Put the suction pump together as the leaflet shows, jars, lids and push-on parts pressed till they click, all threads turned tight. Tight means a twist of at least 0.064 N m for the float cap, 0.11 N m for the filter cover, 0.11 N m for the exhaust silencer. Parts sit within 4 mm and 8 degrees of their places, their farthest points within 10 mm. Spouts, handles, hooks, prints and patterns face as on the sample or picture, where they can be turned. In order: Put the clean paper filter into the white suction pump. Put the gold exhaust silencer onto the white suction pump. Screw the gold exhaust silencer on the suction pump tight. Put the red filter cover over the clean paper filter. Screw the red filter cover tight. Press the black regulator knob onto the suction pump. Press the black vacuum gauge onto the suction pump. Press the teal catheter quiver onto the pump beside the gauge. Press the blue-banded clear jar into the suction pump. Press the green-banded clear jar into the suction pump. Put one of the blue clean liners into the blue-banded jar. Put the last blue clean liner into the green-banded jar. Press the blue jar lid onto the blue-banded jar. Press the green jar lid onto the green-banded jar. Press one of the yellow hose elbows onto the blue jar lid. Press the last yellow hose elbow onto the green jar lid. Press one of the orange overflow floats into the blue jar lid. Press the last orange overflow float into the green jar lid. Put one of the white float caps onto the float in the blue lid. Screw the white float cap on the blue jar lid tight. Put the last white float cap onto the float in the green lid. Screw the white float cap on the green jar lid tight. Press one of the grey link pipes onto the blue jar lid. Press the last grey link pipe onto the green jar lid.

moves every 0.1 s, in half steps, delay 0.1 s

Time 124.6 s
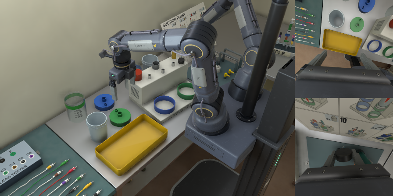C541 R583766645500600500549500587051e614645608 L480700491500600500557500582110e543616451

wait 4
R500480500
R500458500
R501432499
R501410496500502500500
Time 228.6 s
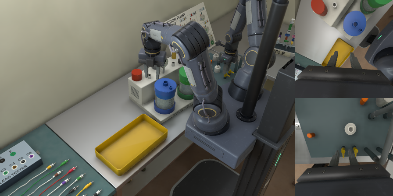C541 R620765610500600500566500575028e627630596 L507704517501600500598500481039e539617451

L452488449499462501500
L455488452499462501500
L458488454500462500500
L461490457500462500500
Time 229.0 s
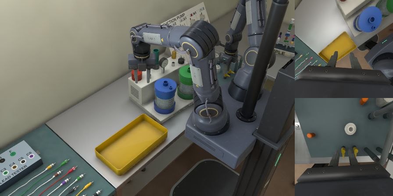C541 R620765610500600500566500575028e627630596 L497702507500600500599500511039e544616450

L462492461499464501500
L464492462499462501500
L468492464500462500500
L473492468500462500500
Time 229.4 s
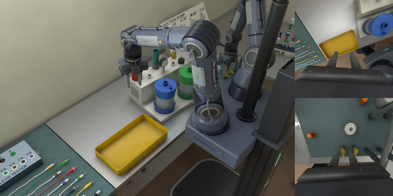C541 R620765610500600500566500575028e627630596 L489700499500600500592500538039e545616451

L476494473500462500500
L477496477500462500500
L482496478499462501500
L486496482499462501500
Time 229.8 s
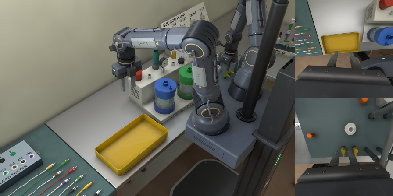C541 R620765610500600500566500575028e627630596 L483699494500600500578500563039e544616451

L489496485500464500500
L491496489500470500500
L494498492500474500500
L495498493500482500500
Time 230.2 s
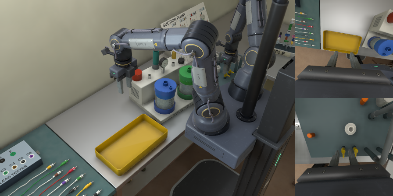C541 R620765610500600500566500575028e627630596 L481699491500600500560500580039e543616451

L498498493500490500500
hold
L501498499
hold
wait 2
